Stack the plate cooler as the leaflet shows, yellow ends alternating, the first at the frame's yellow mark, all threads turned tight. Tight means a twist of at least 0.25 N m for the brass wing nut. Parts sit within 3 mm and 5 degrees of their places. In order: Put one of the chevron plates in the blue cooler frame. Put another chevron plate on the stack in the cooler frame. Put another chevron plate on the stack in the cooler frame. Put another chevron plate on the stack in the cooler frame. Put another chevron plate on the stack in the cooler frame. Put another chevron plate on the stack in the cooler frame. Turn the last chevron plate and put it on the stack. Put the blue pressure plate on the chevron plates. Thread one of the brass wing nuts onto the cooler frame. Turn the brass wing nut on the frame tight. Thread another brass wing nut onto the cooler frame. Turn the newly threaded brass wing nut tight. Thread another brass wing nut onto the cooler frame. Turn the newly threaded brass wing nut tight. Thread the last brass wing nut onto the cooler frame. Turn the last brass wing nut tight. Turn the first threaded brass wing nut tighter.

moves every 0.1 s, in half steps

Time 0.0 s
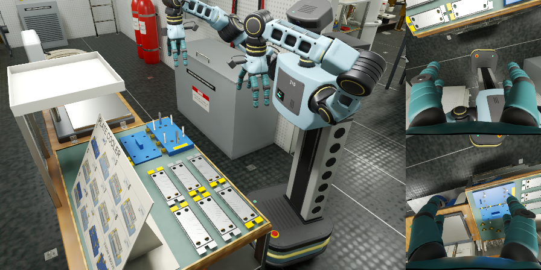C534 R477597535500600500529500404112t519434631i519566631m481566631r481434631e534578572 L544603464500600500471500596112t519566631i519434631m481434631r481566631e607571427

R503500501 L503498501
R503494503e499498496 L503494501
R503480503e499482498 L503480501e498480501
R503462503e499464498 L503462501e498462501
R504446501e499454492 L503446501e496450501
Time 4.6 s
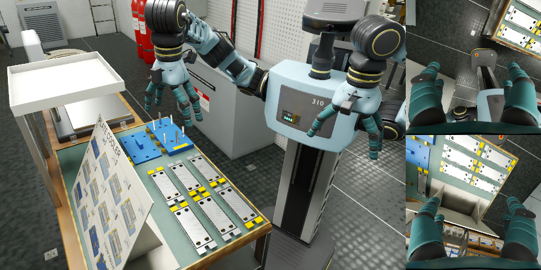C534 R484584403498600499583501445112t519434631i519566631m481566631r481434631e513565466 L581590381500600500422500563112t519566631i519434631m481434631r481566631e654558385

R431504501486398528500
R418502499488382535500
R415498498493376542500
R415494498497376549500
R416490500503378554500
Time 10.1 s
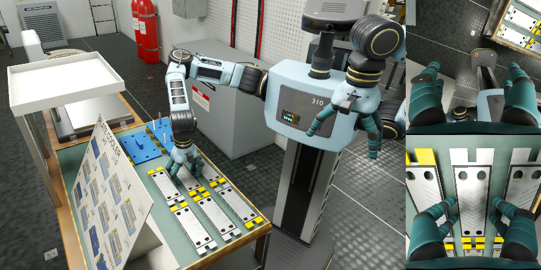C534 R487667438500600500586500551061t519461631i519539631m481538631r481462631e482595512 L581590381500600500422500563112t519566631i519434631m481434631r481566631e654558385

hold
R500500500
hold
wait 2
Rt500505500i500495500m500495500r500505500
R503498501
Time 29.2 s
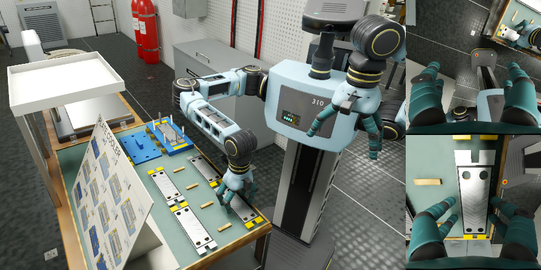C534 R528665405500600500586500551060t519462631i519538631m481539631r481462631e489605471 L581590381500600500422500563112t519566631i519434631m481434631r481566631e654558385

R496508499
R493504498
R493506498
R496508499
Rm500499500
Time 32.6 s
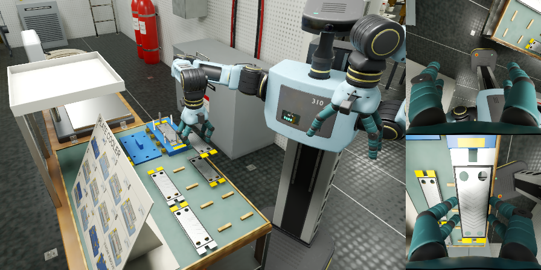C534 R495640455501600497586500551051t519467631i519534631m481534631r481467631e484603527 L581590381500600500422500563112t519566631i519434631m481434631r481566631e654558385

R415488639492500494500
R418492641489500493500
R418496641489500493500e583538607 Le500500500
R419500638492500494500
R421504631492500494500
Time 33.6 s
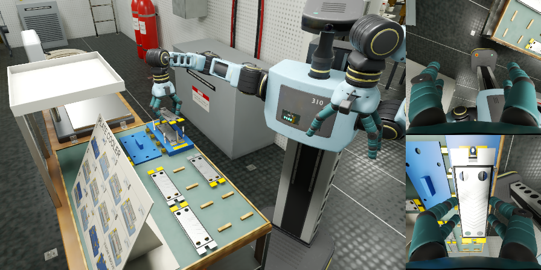C534 R467642500508599486586500551051t519467631i519534631m481534631r481467631e510613561 L581590381500600500422500563112t519566631i519434631m481434631r481566631e654558385

R495508512
hold
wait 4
R504496499
hold
hold
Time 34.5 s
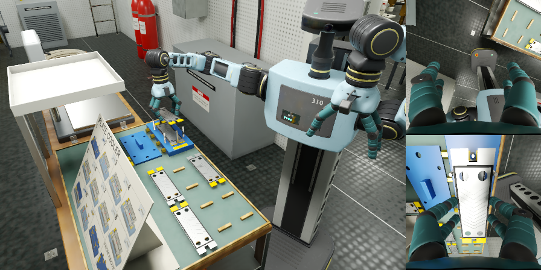C534 R466642500508599487586500551051t519467631i519534631m481534631r481467631e511613561 L581590381500600500422500563112t519566631i519434631m481434631r481566631e654558385

R504498499
hold
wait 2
R503508501
R503520501498502501500
R503534501
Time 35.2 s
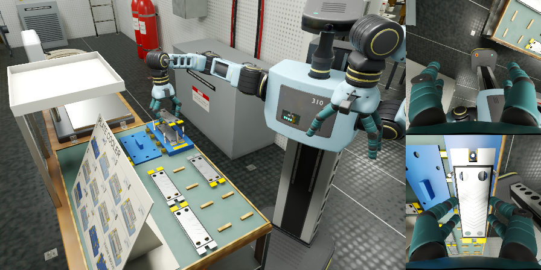C534 R466645500508599487586500551051t519467631i519534631m481534631r481467631e511613561 L581590381500600500422500563112t519566631i519434631m481434631r481566631e654558385

R502542499
R502546499500500500500
R503548501
R503544501508500504500
R504542499514500510500
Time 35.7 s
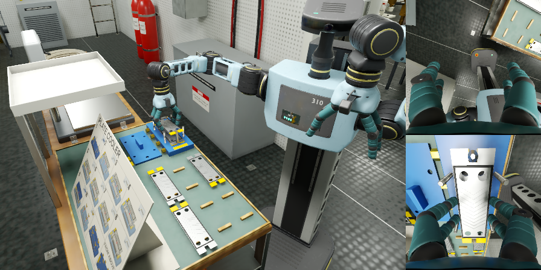C534 R466655500507599489586500550051t519467631i519534631m481534631r481467631e513613563 L581590381500600500422500563112t519566631i519434631m481434631r481566631e654558385

R505538496519500513500
R505536496519500513500
R504524499514500510500
R504512501508500506500
hold
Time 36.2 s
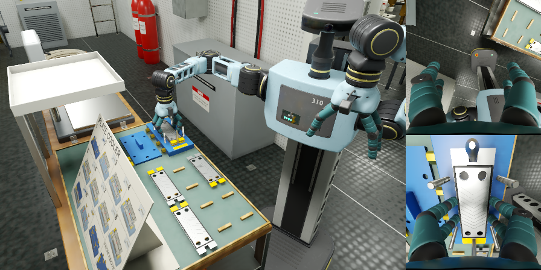C534 R466661500500600499586500550051t519467631i519534631m481534631r481467631e512612562 L581590381500600500422500563112t519566631i519434631m481434631r481566631e654558385

R502500499
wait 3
Rt500505499i500492499m500492499r500508499
Rt500499500i500499500m500499500r500499500
Rt500498500i500502500m500502500r500498500
Rt500496500i500504500m500504500r500496500
R503498501i500504500m500504500
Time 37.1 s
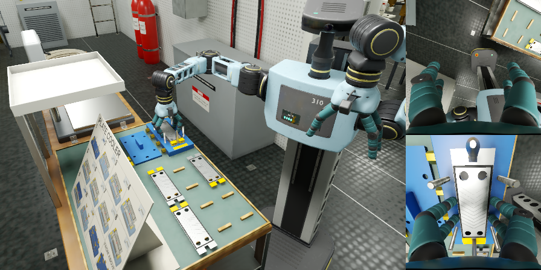C534 R466661500500600500586500550055t519464631i519536631m481536631r481465631e511611562 L581590381500600500422500563112t519566631i519434631m481434631r481566631e654558385

Rr500497500
Rt500498500i500501500m500501500
hold
R502484499
R504456499
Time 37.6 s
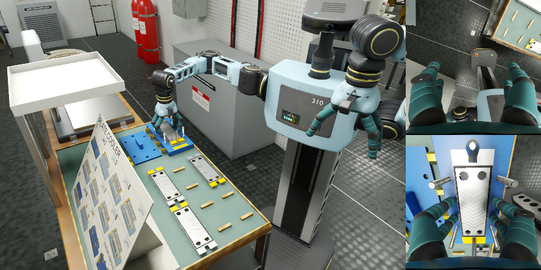C534 R466660500500600499586500550061t519462631i519538631m481539631r481462631e512611562 L581590381500600500422500563112t519566631i519434631m481434631r481566631e654558385

R504426486
R505400465
R509402430
R512424395
R514456369
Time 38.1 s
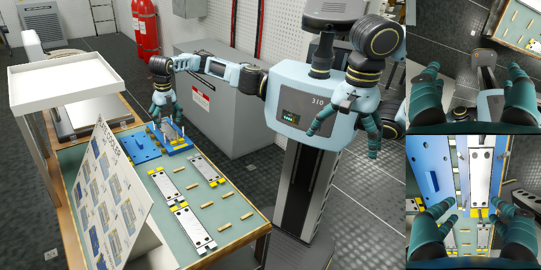C534 R467643490500600500586500550061t519461631i519538631m481539631r481462631e503609555 L581590381500600500422500563112t519566631i519434631m481434631r481566631e654558385

R514484355
R513506353500498500500
R511522353
R509536354e445490383
R510544356e455492380
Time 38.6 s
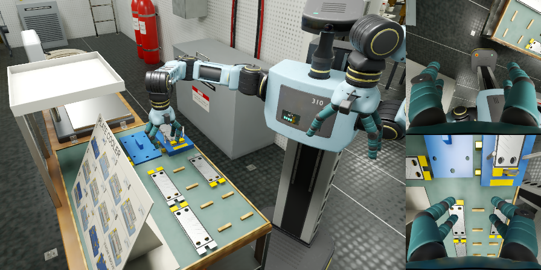C534 R469644459501600501586499551061t519461631i519538631m481539631r481462631e486606531 L581590381500600500422500563112t519566631i519434631m481434631r481566631e654558385

R509546360e465494381
R510544370
R509538392
R509532417
R506522441
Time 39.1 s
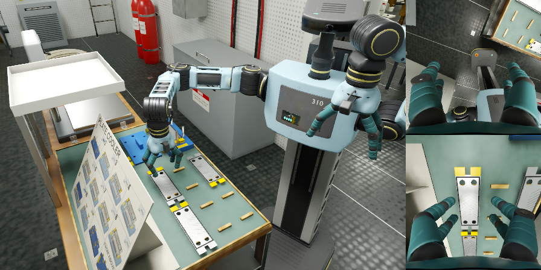C534 R470654432501600501586499551061t519461631i519538631m481539631r481462631e481606508 L581590381500600500422500563112t519566631i519434631m481434631r481566631e654558385

R503514459
R503510476
hold
R503502495
hold
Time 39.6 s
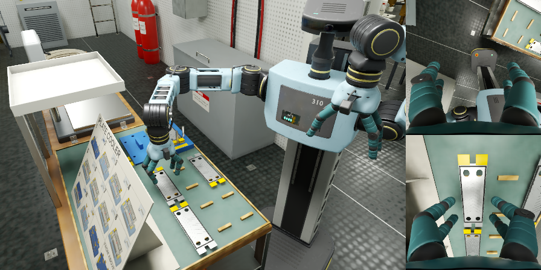C534 R470656428500600500586500551061t519461631i519538631m481539631r481462631e481606503 L581590381500600500422500563112t519566631i519434631m481434631r481566631e654558385

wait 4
R501498504
hold
hold
R501498502
hold
hold
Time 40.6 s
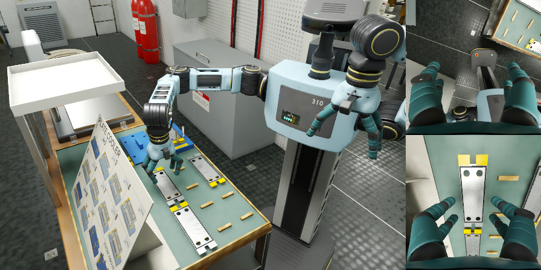C534 R470655428500600500586500551061t519461631i519538631m481539631r481462631e481606503 L581590381500600500422500563112t519566631i519434631m481434631r481566631e654558385

R501526502
R503552501
R503562501
R501554502
R501536502
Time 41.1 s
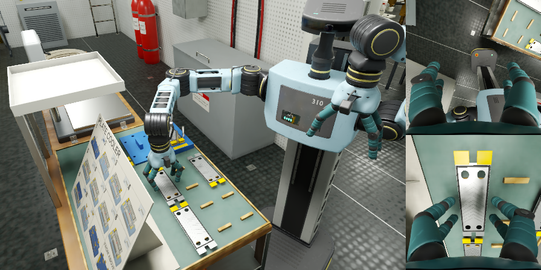C534 R470664428500600500586500551061t519461631i519538631m481539631r481462631e481609504 L581590381500600500422500563112t519566631i519434631m481434631r481566631e654558385

R503522501
R503510501
hold
hold
hold
Rt500505500i500495500m500495500r500505500
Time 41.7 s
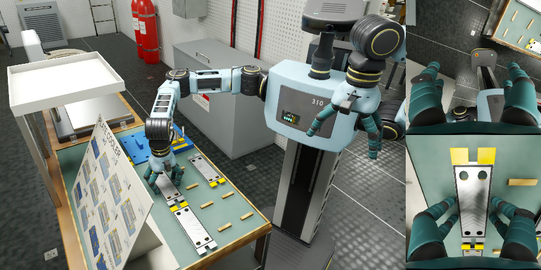C534 R470668428500600500586500551061t519461631i519538631m481539631r481462631e481610504 L581590381500600500422500563112t519566631i519434631m481434631r481566631e654558385

hold
Rt500505500i500495500m500495500r500505500
Rt500501500i500499500m500499500r500501500
Rt500504500i500493499m500493499r500507499
Rt500508499i500486498m500487498r500514498
Rt500512498i500482497m500482497r500518497
hold
R501492504
R501468508
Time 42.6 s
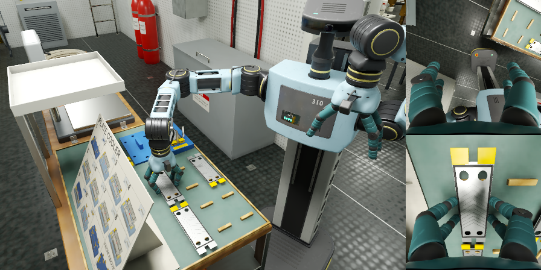C534 R470667428500600500586500551051t519467631i519534631m481534631r481467631e481610504 L581590381500600500422500563112t519566631i519434631m481434631r481566631e654558385

R500440521
R499418555
R498406591
R496408623
R493414639
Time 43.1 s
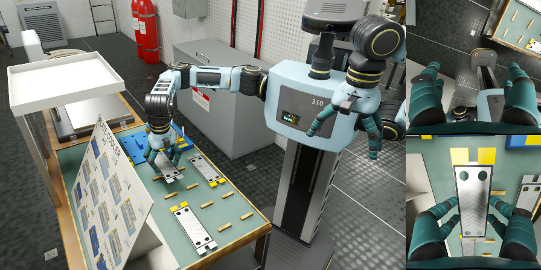C534 R470652441499600499586501551051t519467631i519534631m481534631r481467631e482606516 L581590381500600500422500563112t519566631i519434631m481434631r481566631e654558385

R491426648499500498500
R491438652498500494500
R491454659493500492500
R490468663488500489500
R493488660484500489500
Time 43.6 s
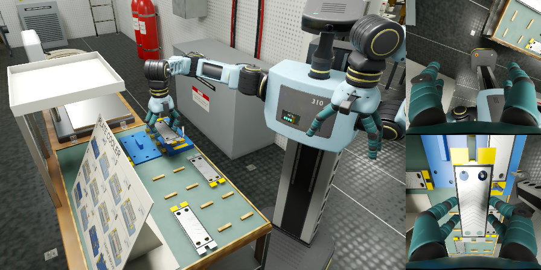C534 R467640470502600495586501551051t519467631i519534631m481534631r481467631e493607544 L581590381500600500422500563112t519566631i519434631m481434631r481566631e654558385

R497504651486500490500e592528602 Le498498501
R500514622491500492500e579530575
R501516592496500495500e558522548
R503514562
R503510541
